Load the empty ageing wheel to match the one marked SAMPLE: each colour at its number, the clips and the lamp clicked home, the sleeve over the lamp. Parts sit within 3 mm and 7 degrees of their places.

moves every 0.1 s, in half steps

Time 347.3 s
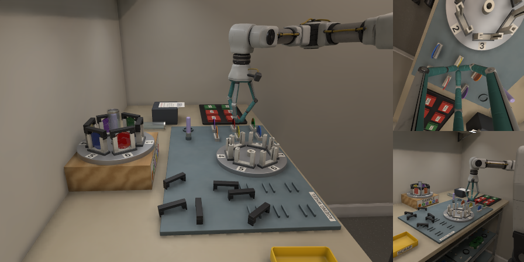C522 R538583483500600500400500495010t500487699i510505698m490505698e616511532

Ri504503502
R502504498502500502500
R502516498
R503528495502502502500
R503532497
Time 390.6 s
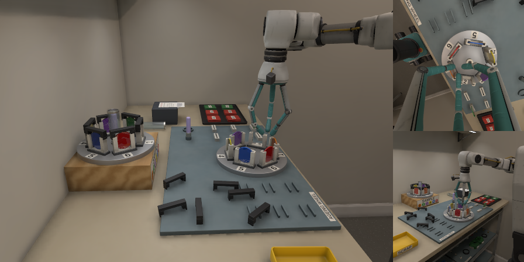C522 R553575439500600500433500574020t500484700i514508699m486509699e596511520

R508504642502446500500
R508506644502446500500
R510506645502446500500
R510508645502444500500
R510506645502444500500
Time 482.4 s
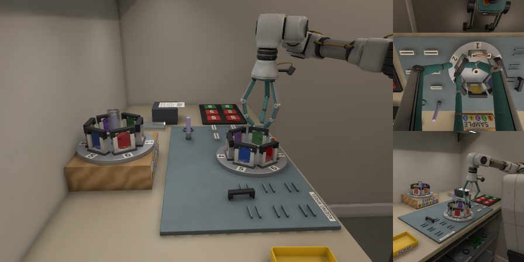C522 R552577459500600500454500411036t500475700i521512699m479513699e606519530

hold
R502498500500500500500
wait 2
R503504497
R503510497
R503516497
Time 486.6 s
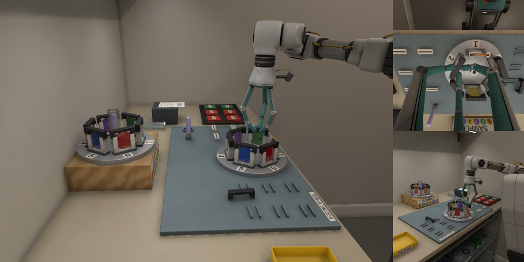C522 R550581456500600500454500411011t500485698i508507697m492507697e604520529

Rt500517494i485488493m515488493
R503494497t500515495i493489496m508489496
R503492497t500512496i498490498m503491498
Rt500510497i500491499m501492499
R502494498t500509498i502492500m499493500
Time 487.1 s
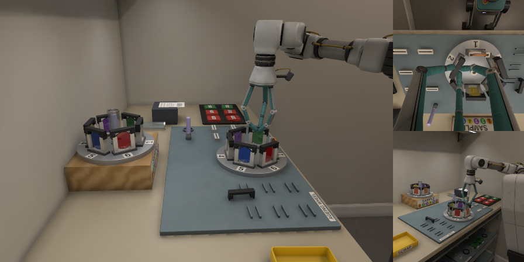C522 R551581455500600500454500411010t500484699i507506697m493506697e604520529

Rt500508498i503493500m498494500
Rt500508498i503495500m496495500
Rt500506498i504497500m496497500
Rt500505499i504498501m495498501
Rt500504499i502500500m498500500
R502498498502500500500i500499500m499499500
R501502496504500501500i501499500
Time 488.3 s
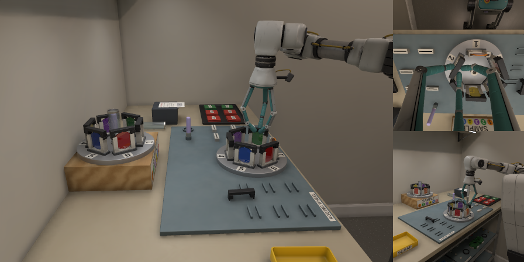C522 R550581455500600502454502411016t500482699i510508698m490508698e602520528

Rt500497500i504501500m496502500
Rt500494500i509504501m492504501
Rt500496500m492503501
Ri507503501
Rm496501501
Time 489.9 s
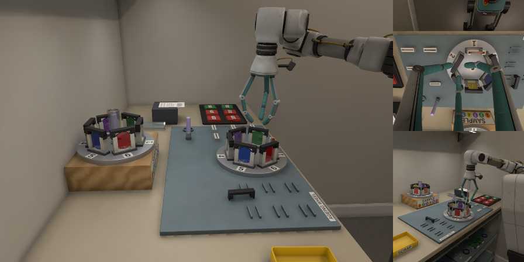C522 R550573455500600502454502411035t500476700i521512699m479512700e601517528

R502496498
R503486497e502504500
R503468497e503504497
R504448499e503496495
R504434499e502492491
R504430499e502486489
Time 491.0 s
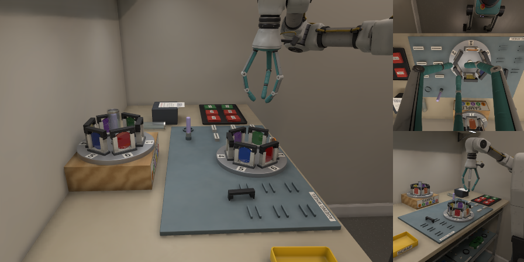C522 R551554455500600502454502411035t500476700i521512699m479512700e601512524

R500488498
hold
hold
hold
hold
R498492484500498500500t500499500i501501500m499501500e495492497
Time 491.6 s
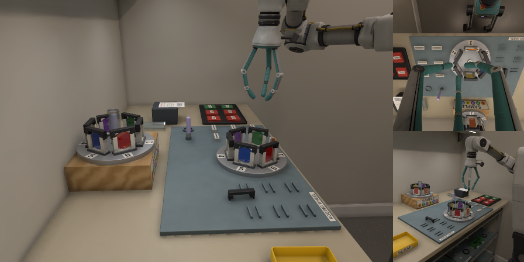C522 R550553455500600502454502411035t500476700i521512699m479512700e600512523

R493494469500494500500e485480489
R484510440500486500500e468468476
R477530415500478500500i501500500e455466465
R471546398500474500500e441482450
R467552389498472500500e434504435
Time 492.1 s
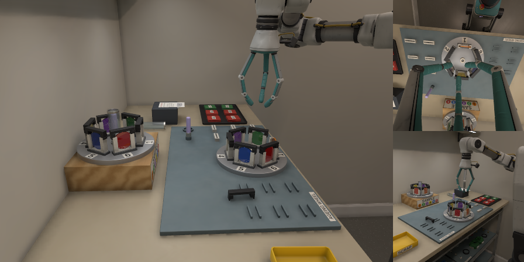C522 R546556444500600502463502407037t500475700i522513699m478513700e593507517

R466556387498472500500e435522431
R466558385498470500500
R466558385498470500500
R465558383498470500500
R466558385498470500500
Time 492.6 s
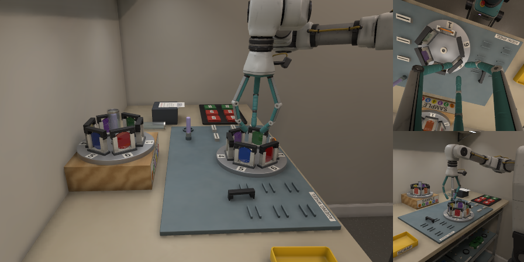C522 R538568421501600502483502402037t500475700i522513699m478513700e578512500

R466558385498470502500
R466558385498470502500
R466558385498470502500
R467556389498472500500e467524407
R471556398498474500500e472522414
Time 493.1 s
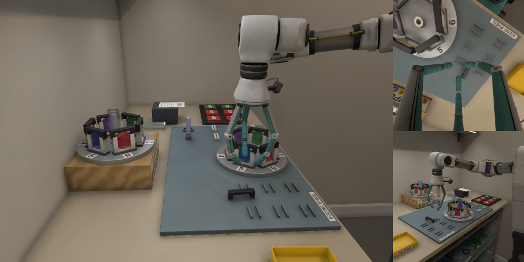C522 R531579401500600501502501400038t500475700i522513699m478513700e568519480

R479552425498482500500
R487548452498488502500
R495532477
hold
hold
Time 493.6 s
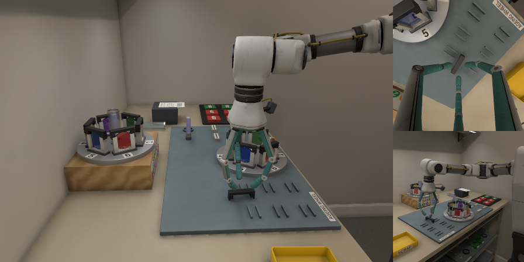C522 R527589388500600500512500401038t500475700i522513699m478513700e566522471

hold
hold
R504498499
R504506499
R506518499
R506528499
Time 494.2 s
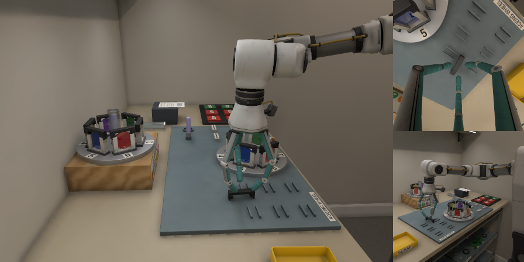C522 R527591388500600500512500401038t500475700i522513699m478513700e566523472

R504532499
R504528499t500505500i495497500m504497500
Ri491495500
R503508497t500505500i496498500m504497500
R502502498t500505500i496498500m504497500
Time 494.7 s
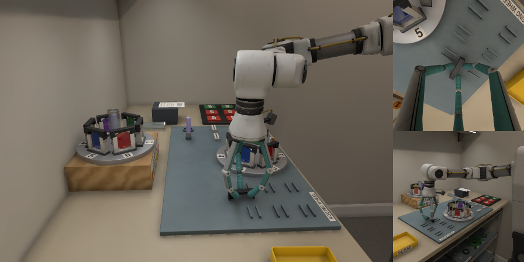C522 R528596388500600500512500401026t500481700i516509699m482510700e567526472

Ri498499500m504498500
Rt500508497i488493496m511494496
Rt500517494i477487491m521488491
Ri480488492
Ri488489494m511491495
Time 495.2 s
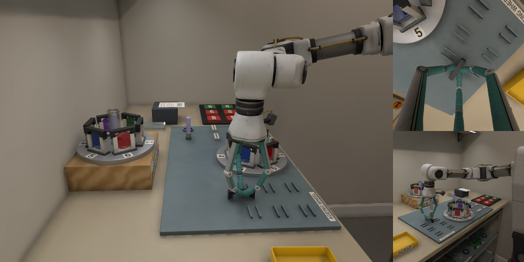C522 R528596388500600500512500401006t500486698i503506696m494505696e567526472

Rt500511497i497492498m504494499
R502494500t500507498i501494500m502497500
R502476500t500505499i504495501m499498500
R502454500t500504499i506496501m497499500
R502430498t500502499i502498500m496500501
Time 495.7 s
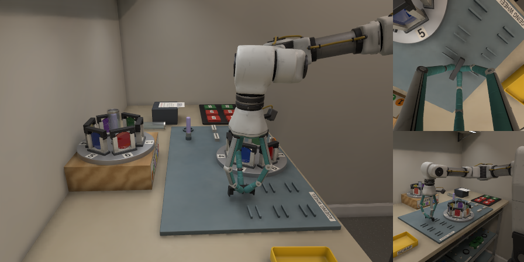C522 R528592389500600500512500401010t500484699i507506698m494507697e566525472

R503418497i502499501m494500502
R505410503t500502500i503500501m494500502
R508410508500502500500m497499501
R515420523500518500500i502499500m500498500e502460526
R525436539500536498500t500502499i501499500m499500500e510470543
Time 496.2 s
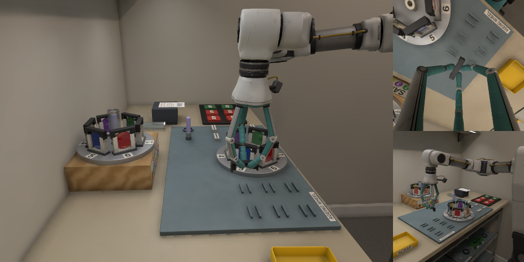C522 R529575391500600500508500400015t500483700i509508699m489508698e565517473

R536454561500558498500t500501499e518480563
R546470578500572498500i502500500m498500500
R553478589502582500500i501499500m499499500
R556482594502586500500t500504499i497498499m505497498e542472597
R558484593502586500500t500507498i492495497m510495496e550464602
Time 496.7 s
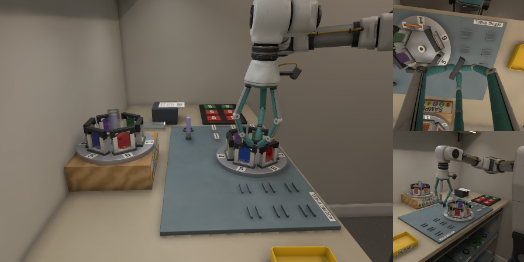C522 R538570407499600500457500410014t500484699i509508698m490508698e571514489

R559484595500586498500t500508497i491495496m511495496e558468602
R560486595500586498500t500508498i493495497m507496498
R559484595500588498500t500506499i497496499m501497500
R559484595502588498500i498496499m500497500
R558486593502586498500t500504499i501496500m498497501
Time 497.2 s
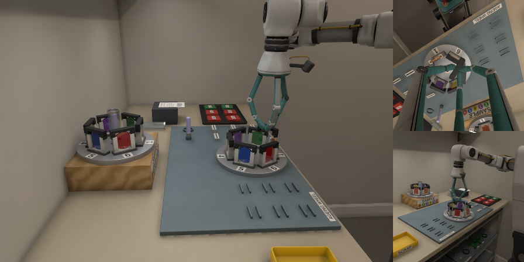C522 R550567426500600500413500450010t500484699i506508698m494508697e584509508

R554492586502584498500t500503499i502497500m497498501
R548500577502578500500i503498501m496499501
R538512559502562500500t500502500m496500501
R528524543500542500500i503499501
R518536527500524500500t500501500m497500501
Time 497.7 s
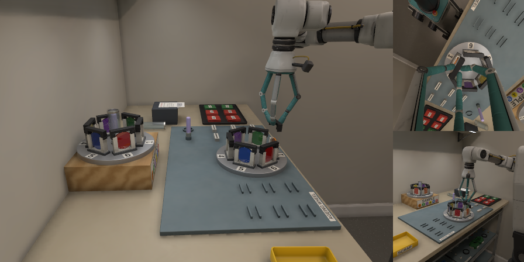C522 R558569440500600500400500493014t500484700i508508699m490508699e597509521

R512544518m497500500
R508546508i502499500
R505544503
R504530499i502500500
hold
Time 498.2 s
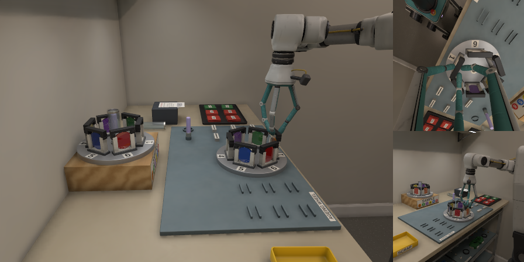C522 R560578442500600500400500496016t500483700i510508699m488509699e601513523

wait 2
Ri500499500
Rm500499500
R502498498502502498500
R499500496503504495500
R499502494503506493500e490494494
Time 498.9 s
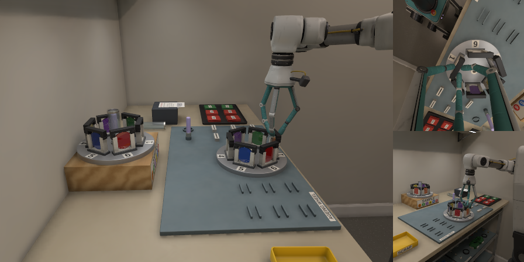C522 R560578442501600501400502497016t500483700i510508699m488509699e600513522

R499506494i501499500m499499500
R499506496
R502508498
R502508498
R502510498
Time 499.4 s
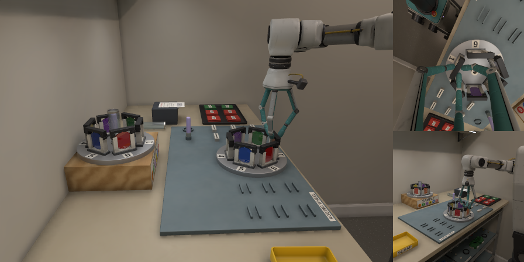C522 R559580441503600501400503499017t500483700i510508699m488509699e599513522

R502508498i500499500m500499500
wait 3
Rt500501500
Rt500499500i501500500m500501500
Rm499501500
Rt500498500i502501500m498501500
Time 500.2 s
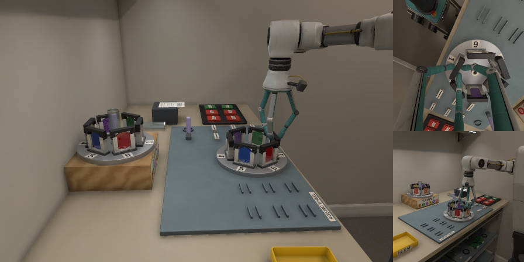C522 R559581441503600501400503499018t500482700i510508699m487509699e599514522

Rt500498500i503501500m497501500
Rt500497500i504502500m497501500
Rt500494500i508504501m493503501
Ri507503501
Ri506502501
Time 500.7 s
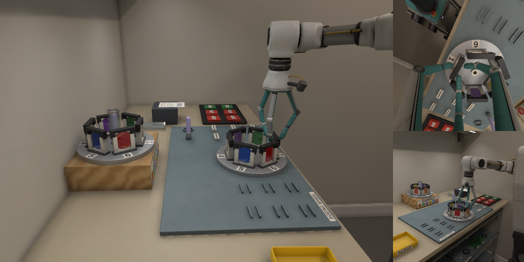C522 R559581441503600501400503499034t500476700i519512700m480512699e599514522

Ri503500500m498500500
R502494500
R502486500
R502478500
R502474498
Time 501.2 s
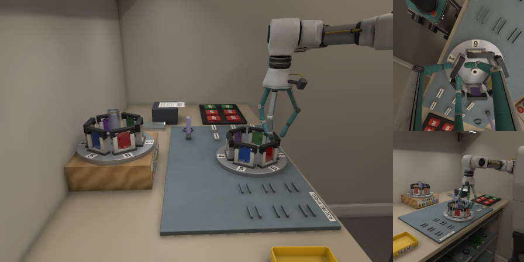C522 R559580442503600501400503499036t500475700i521512700m479512699e599513522

R505474497
R514480499500498502500
R521486501500496502500
R528492504499494504500
R525496503499494504500
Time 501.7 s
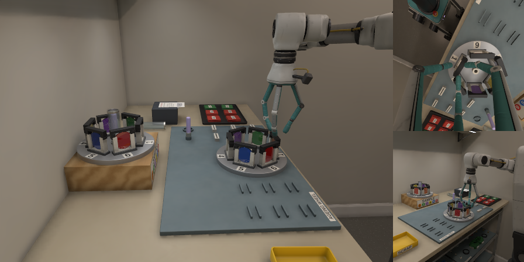C522 R562577442502600501400502497036t500475700i521512700m479512699e600512523

R518498500
hold
hold
hold
R503504497
R502510498
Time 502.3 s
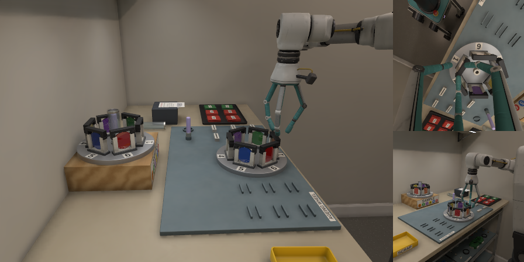C522 R563577442500600500400501495036t500475700i521512700m479512699e602512524

R502518498
R502520498
R503522497
R504528499500500500500i501501501
hold
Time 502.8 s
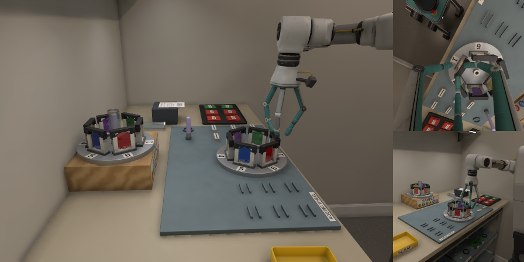C522 R563579442499600500400499495035t500475700i520510698m478510698e602513524

Ri502503502m501502502
Ri502504503m502503503
R506520499m502504503
R506500499i502505503
R506482499i502505503m502504503
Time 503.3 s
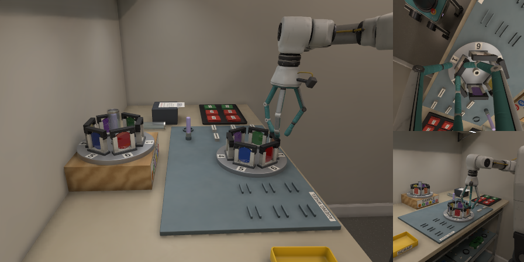C522 R563579442499600500400499495035t500475700i520511698m478511699e602513524

R504480499i502504503m501504503
Ri502503502
R502490498i500499500m500499500
Ri499497498m500497498
hold
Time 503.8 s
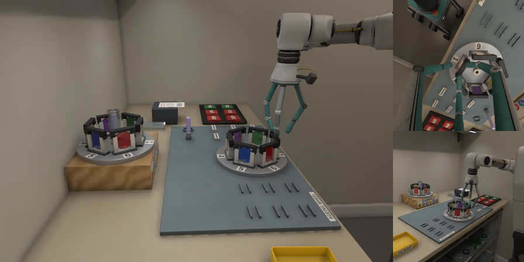C522 R563577442500600500400500495037t500475700i522514701m480513701e602512524

Rm499499499
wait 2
R495498497
R487498497
R481498496
R479498497
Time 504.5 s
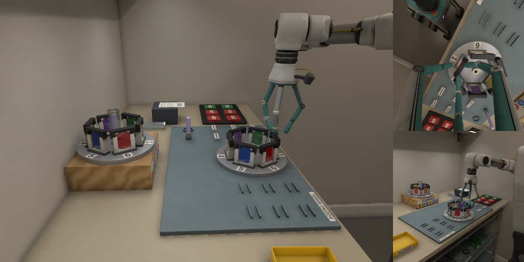C522 R562577442500600500400500495036t500475700i521512699m479512700e601512523

R485506497
R491514498
R499522496
R502524498
R502516498
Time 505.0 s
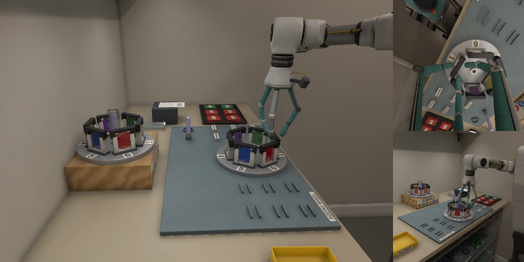C522 R559580442500600500400500495036t500475700i522512699m479512700e601514523

Rt500504500i498499500m503498500
R502502498t500506500i496498500m505497500
Rt500506500
Rt500505500i496498501m505497500
Ri496498500
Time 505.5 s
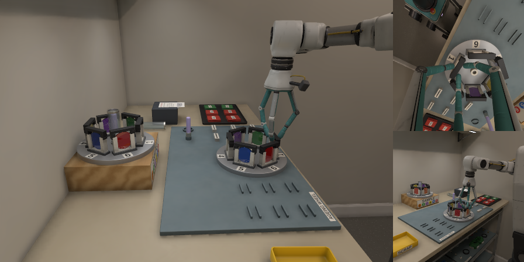C522 R559581442500600500400500495025t500482700i518510699m484509700e601514523

Ri499500500m501499500
Rt500509497i491495497m509494497
Rt500514495i485491494m516490493
Rm515491494
Rt500510497i493494497m509492496
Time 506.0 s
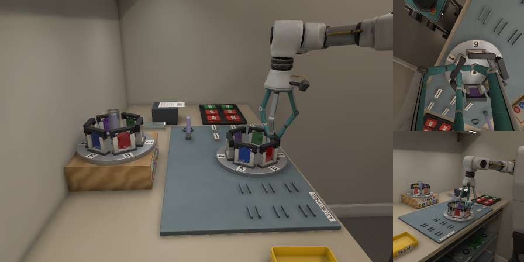C522 R559581442500600500400500495012t500486699i509508698m491508698e601514523

Rt500507498i500495500m502494499
R502496498t500506499i502496501m499495500
R502492498t500505499i504497500m498495500
Rt500504499i504498500m498496500
Rt500504499m498498500
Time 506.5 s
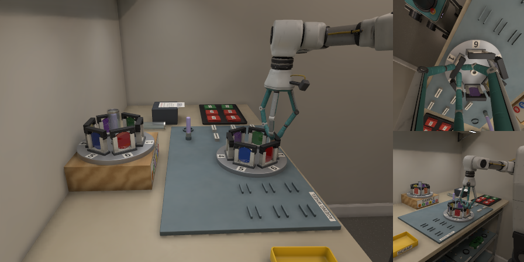C522 R559581442500600500400500495015t500485700i512508698m490508699e601514523

Rt500503499i503499501m498498500
Rm498498500
Rm498498500
Rt500503499i502499500m498499500
R502498500
R502502502498500498500
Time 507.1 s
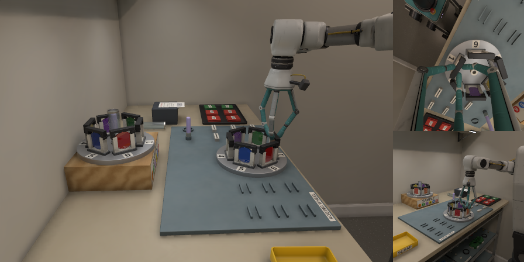C522 R559581442500600500400500495018t500484700i513509699m488508699e601514523

R500504502497500497500t500501500i501499500m499499500
Rt500499500i499500500m501500500
Ri501500500m499500500
R502498498t500498500i502501500m498501500
Rt500498500i503501500m497501500
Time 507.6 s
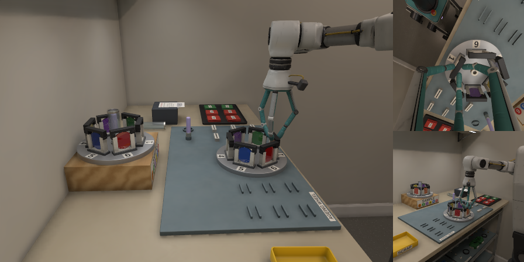C522 R559581442502600499400502495020t500483700i514509699m488509699e601514523

Rt500497500i503502500m497502500
Rt500493499i506503500m493503500
Rt500494500
hold
Ri501500501m498500501
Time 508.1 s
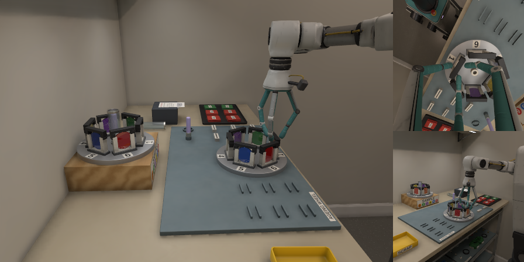C522 R559581442502600499400502495036t500475700i521513699m479512699e601514523

hold
hold
R502474498e503482505
R498454500
R480440511500498500500
R456444524t500503500i498498500m502499500
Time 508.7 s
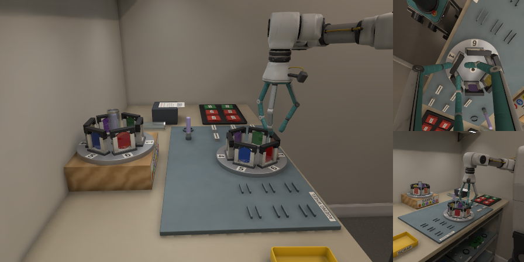C522 R558575443502600499400502495035t500475700i521512700m479512700e601511523

R425460542500496500500t500506499i492495498m508496498
R401476553500494502500t500502500i498499500m502499500
R387488562500492502500t500501500
R380494566500492502500
R378496569500492502500
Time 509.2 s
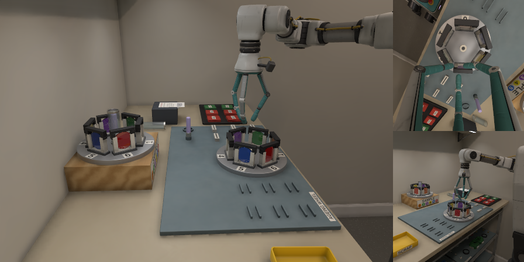C522 R537571455502600498400502490029t500479700i518511700m482511700e599510522

R378496569503492503500e472498478
R378496569503492503500e467496473
R378496569503492503500e462494468
R378496569e459494462
R378496569501494504500
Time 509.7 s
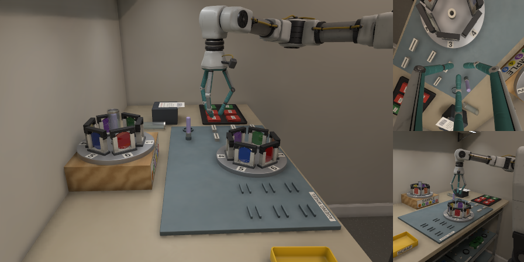C522 R512571470501600499401501485029t500479700i518511700m482511700e592509516

R382496566501492504500
R389500562
R416512546503494503500
R445522529
R473520514
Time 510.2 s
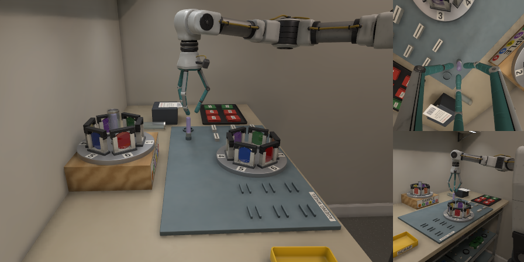C522 R494573481501600499402501481029t500479700i518511700m482511700e582509506

R489512507
hold
hold
hold
R502512500
R502526500
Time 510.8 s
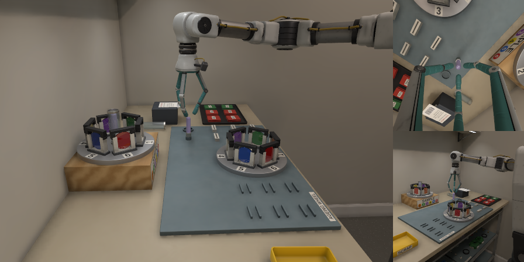C522 R492575481500600500402500481029t500479700i518511700m482511700e582510506

R502538500
R502536500t500503500i497498500m503498500
R504526499t500505500i495497500m505497500
R503514497t500505500
Rt500505500i495497500m505497500
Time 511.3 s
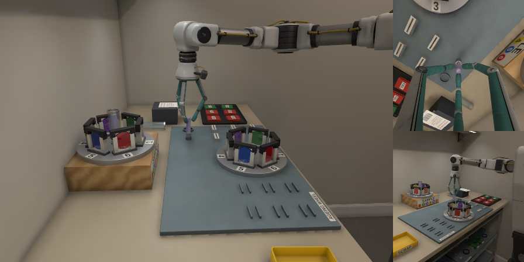C522 R492582482500600500402500481020t500483699i514508700m486508700e582512506

Rt500505500i495497500m505497500
Rt500505500i495497500m505497500
Rt500501500i499499500m501499500
Rt500509497i488493495m512493495
Rt500518493i477487489m523486489
Rt500525489i469482483m531482483
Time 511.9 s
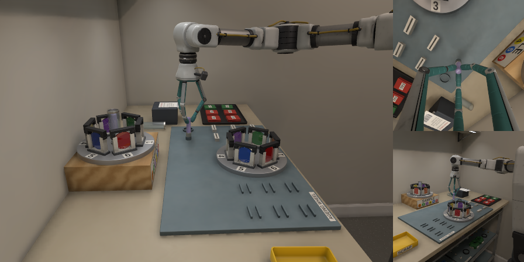C522 R492582481500600500402500481011t500488699i510506700m490506700e582513506

hold
Rt500523490
hold
R502484500t500522491
R502462500
R502438498e495470497
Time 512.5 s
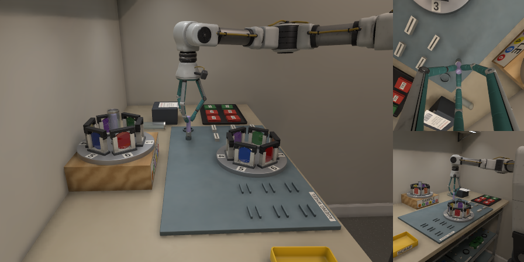C522 R492581482500600500402500481009t500489698i509506699m491506699e582512506

R503418497
R505408497
R507404496
R519410485
R540422468
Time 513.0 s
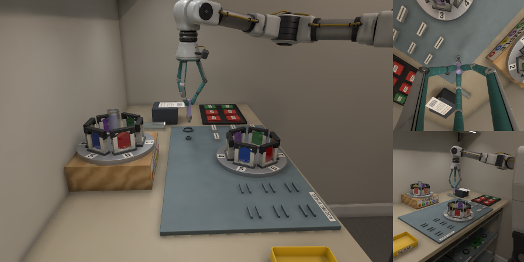C522 R493564481500600500402500481009t500489698i509506699m491506699e582505506

R566444448
R589466433
R605486421e536500541
R612496415
R615500412
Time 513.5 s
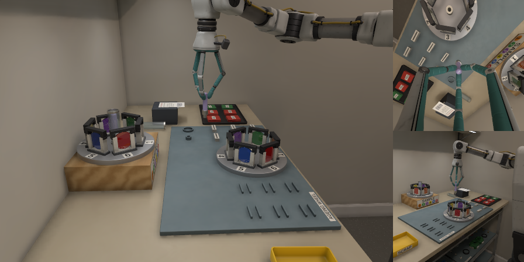C522 R509557468499600500402499481009t500489698i509506699m491506699e588503513

R617500412
R617502412
R617502410
R610506416
R598514425
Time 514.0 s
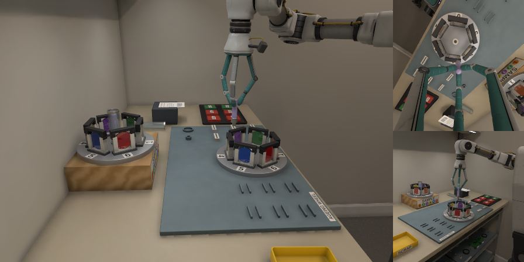C522 R532558450499600500402499481009t500489698i509506699m491506699e592504517

R579524439e505506505
R558536456
R537544473
R521552485
R510552491
